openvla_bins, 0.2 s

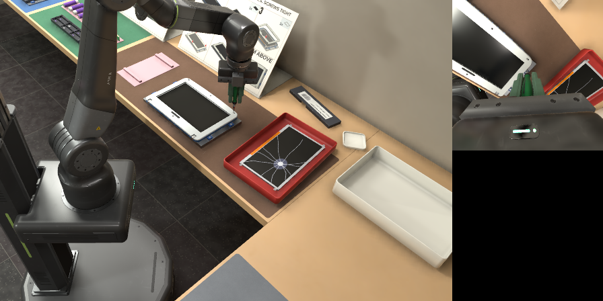R 27 -158 1259, -6 69 73, 100 5 3, 17. Base. Camera 900, 5 -69 -72

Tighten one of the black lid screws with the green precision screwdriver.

128 125 130 133 70 66 0 128 128 128
